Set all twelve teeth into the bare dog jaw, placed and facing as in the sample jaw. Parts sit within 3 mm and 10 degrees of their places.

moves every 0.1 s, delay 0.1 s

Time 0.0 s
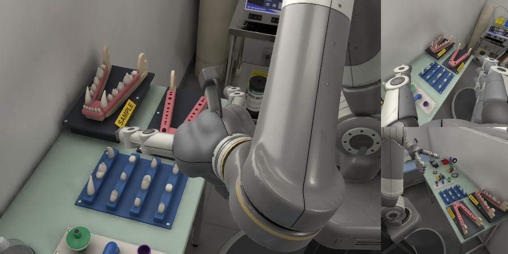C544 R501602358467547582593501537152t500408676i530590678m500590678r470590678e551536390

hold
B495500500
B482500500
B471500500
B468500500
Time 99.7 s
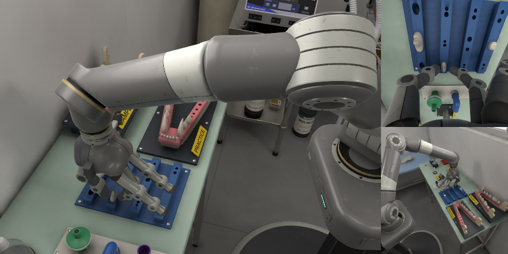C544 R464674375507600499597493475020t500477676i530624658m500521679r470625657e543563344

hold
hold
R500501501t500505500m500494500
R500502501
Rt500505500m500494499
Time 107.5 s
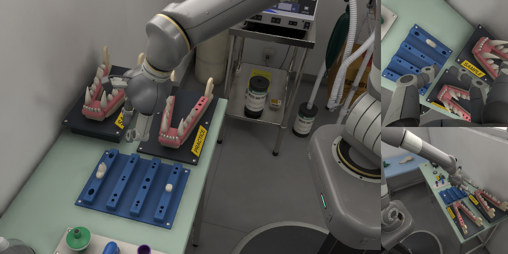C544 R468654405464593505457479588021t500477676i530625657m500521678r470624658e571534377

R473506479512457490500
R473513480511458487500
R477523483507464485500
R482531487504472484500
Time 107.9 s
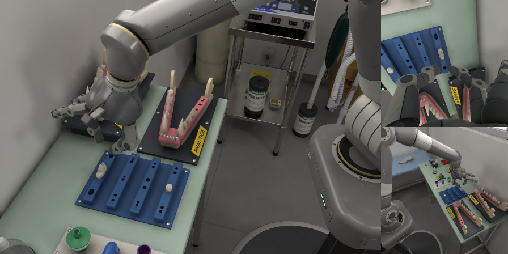C544 R457659396481598502411481541021t500477676i530625657m500521678r470624657e554543374

R489534492502483488500
R494531496500492493500e473522495
R499519500500497497500
R500509500
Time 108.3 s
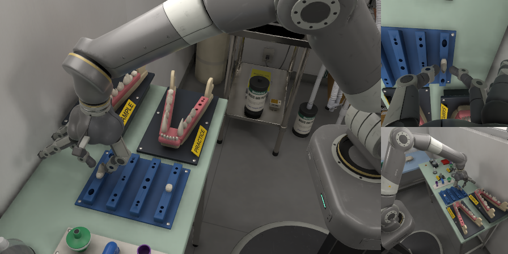C544 R454672393494600502403494525021t500477676i530625657m500521678r470624657e541553372

R500503500
hold
R500501500
hold
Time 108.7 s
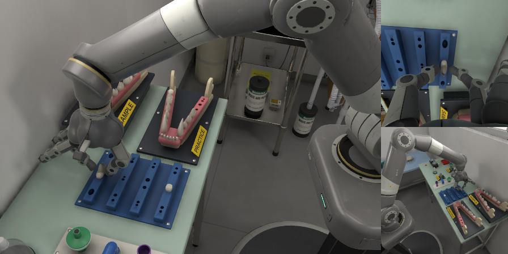C544 R454673393493600502403493525021t500477676i530625657m500521678r470624657e540553372

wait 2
Rt500505500m500495500
R500501500
Rm500495500
Rt500505500m500495500
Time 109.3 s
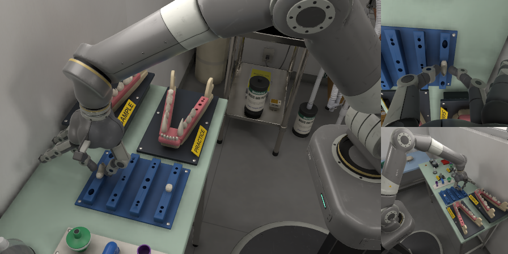C544 R454674393493600502403493525014t500480676i530625657m500518678r470624657e540553372

Rt500505500m500495500
Rt500499500m500498500
Rt500503499i500499501m500495498r500499501
Rt500506497i500495504m500489495r500493506
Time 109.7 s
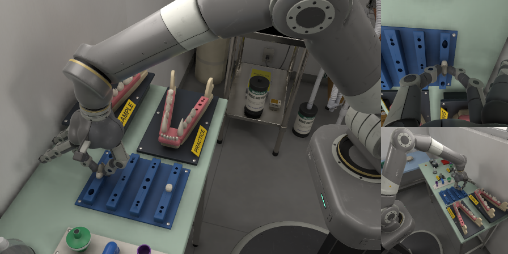C544 R454674393493600502403493525010t500482676i530625657m500515679r470624657e540553372

Rt500510496i500493506m500486493
Ri500493506m500487494r500492506
R500496500i500492506m500487495r500492506
R500491500i500492506r500492506
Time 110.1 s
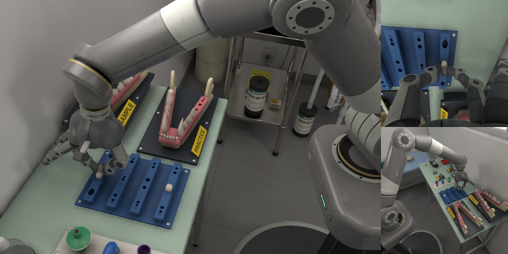C544 R454674393493600502403493525007t500483676i530618663m500513677r470616664e540553372

R500477500i500492506r500492505
R500464500i500492505r500492505
R502457502500502502500r500492505
R504456503499506506500r500492505
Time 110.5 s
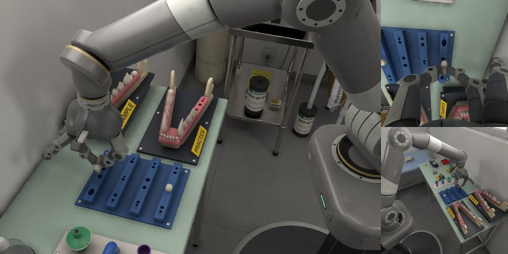C544 R454662393492600502404492525007t500483675i530607671m500514678r470606671e547548373

R511466508498514511500i500495503
R517478513497523514500i500494503
R523490519494533516500
R527497523491540515500
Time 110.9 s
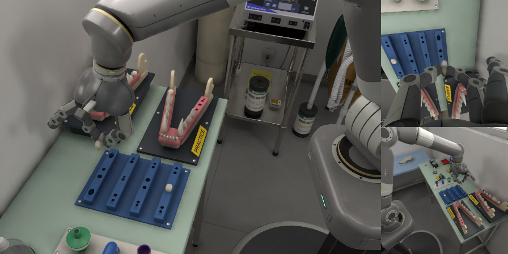C544 R459649398475597502417478551007t500483675i530601674m500514678r470600675e565537376

R530500525488542511500i500496502
R530501526486543507500
R529501526486544503500
R528500525486544501500
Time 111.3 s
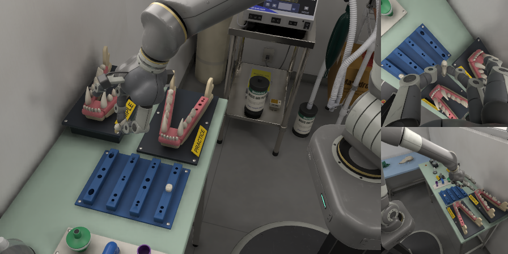C544 R472649409463593505469483594007t500483675i530597676m500514678r470599675e578532380

R528499526486544500500
R528499527486544500500
R528500526486544500500e511497504
R528500525487544500500e511497504
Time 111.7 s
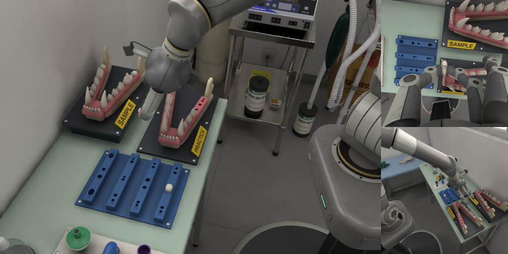C544 R484648421467594508535505593007t500483675i530596676m500514678r470599675e584530383

R529500525488545500500
R529500527489545500500
R528500527489545499500
R527500526489545496500
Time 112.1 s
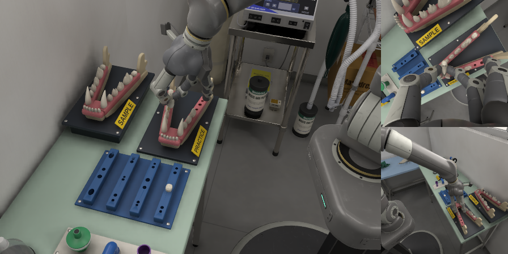C544 R497649433473596510586519548007t500483675i530596676m500514678r470599675e590529388

R525501525489543492500
R523503524489541489500
R519510520490535488500
R515518517492528488500
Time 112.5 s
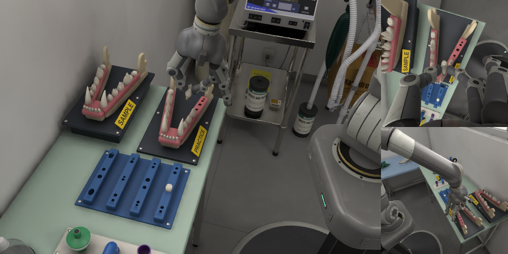C544 R508650444491599506598510483007t500483675i530596676m500514678r470599675e572534378

R510523512494519489500
R505524506495510492500
R503519503497504496500
R501511502
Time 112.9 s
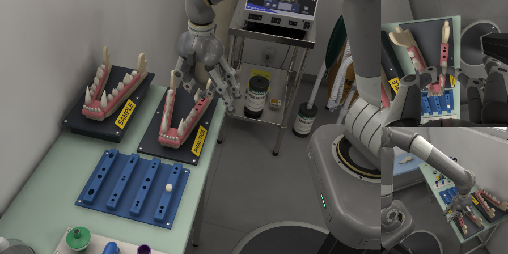C544 R512660448506600497591494459007t500483675i530596676m500514678r470599675e554542377

R500504500
hold
hold
hold
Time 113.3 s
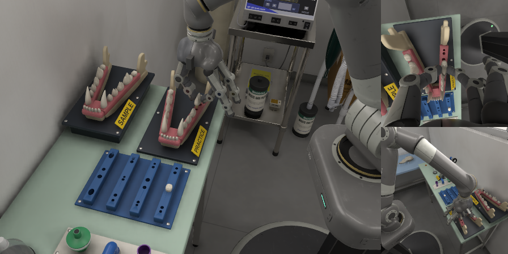C544 R512661448506600497591494459007t500483675i530596676m500514678r470599675e553542377

R500501500501500500500
R500502500501499500500
R500504500501499500500
R500505501
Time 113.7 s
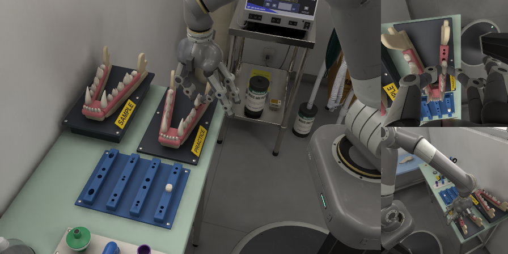C544 R512662448506600499591494460007t500483675i530596676m500514678r470599675e553543377

R500505500
R500504500
R500505500
R500505500
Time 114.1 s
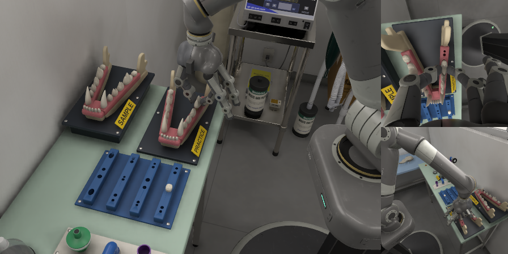C544 R512665448506600499591494459007t500483675i530596676m500514678r470599675e552543377

R500505500
R500505500
hold
R500501500
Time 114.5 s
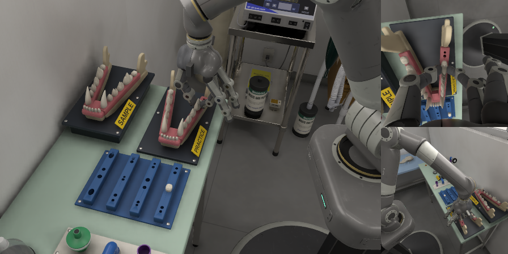C544 R512667448506600499591494460007t500483675i530596676m500514678r470599675e550544377

hold
hold
R500501500t500507498i500499500m500491497
Rt500502499m500497499
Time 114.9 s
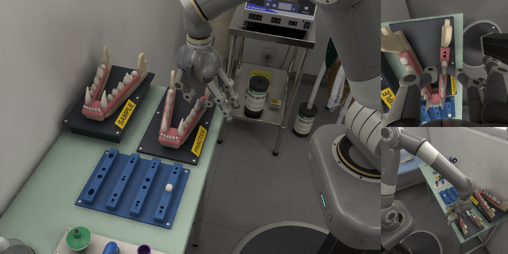C544 R512667448506600499591494459007t500483675i530596676m500514678r470599675e550544377

Rt500499500i500501500m500501500
Rt500497500i500501500m500502500
R500498499t500496500m500503500
R500495500t500495500i500501499m500505500r500502499
R500488500t500496500i500514492m500506500r500513492
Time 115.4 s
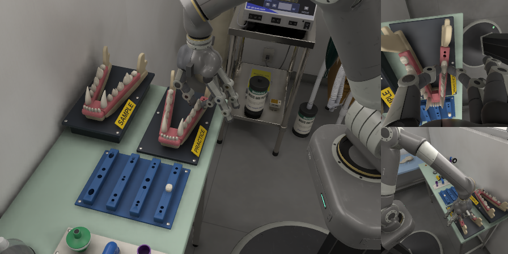C544 R512666448506600499591494460015t500479676i530596676m500518678r470600675e551544377

R500482500t500497500i500520488r500515491
R499479497502500502500i500519487r500514491
R499480493504499505500i500514489r500511492
R498487485504499507500i500510492e538482496
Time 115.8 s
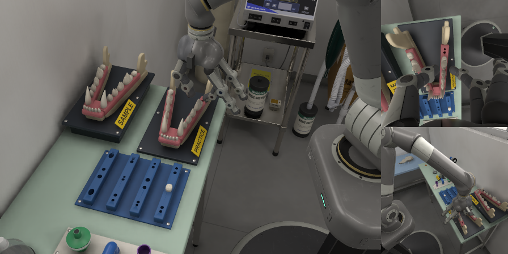C544 R512657447502600502592499460022t500476676i530618662m500522678r470616664e560539375

R496495480504499508500r500505495e539483498
R495498479504498508500r500505496e537487497
R494498477504498507500i500501499r500505496e534489498
R494499475503498506500e529492499
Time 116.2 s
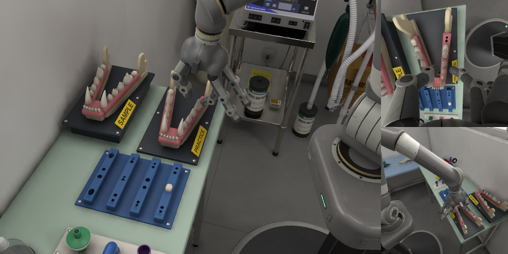C544 R510656437490599508592512463022t500476676i530624657m500522678r470620661e576533375

R494500475501498506500r500504496e523494497
R494501475500498506500e516498490
R494501475501498505500e511501482
R492500470501498505500e509503477
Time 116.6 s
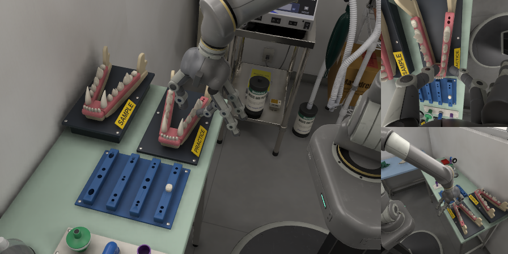C544 R507656426481598509591521466022t500476676i530624657m500522678r470624657e584532370

R487499454498497504500e510503475
R483501440496495501500e506506473
R480505435495494496500e490512466
R480511438495495490500e476516467
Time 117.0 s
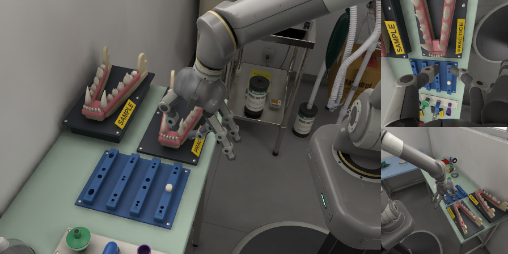C544 R500656402479598504593521470022t500476676i530624657m500522678r470624657e585535356

R482522447496496487500e464521472
R486530459497497486500
R492533474498498487500
R496532487498498490500
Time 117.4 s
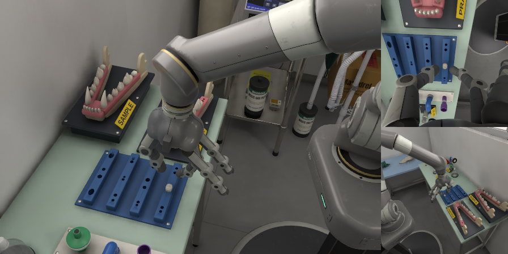C544 R495668384499600501597501474022t500476676i530624657m500522678r470624657e569546343

R498522496498499495500
R499511500
R501505500
hold
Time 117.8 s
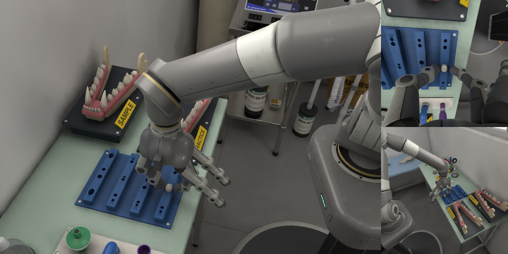C544 R495675382504600499597496475022t500476676i530624657m500522678r470624657e562550342

hold
hold
R500501500t500503500m500497500
Rt500505500m500495500
hold
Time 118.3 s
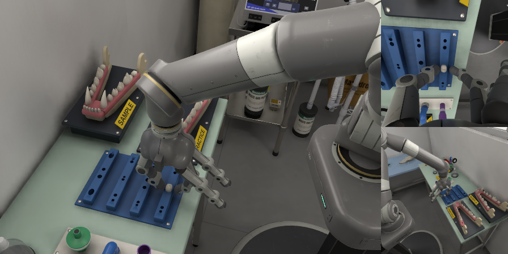C544 R495675382504600499597496475020t500477676i530624657m500521678r470624657e562550342

Rt500505500m500495500
Rt500499500m500495500
Rt500499500m500495500
Rt500503499m500498499
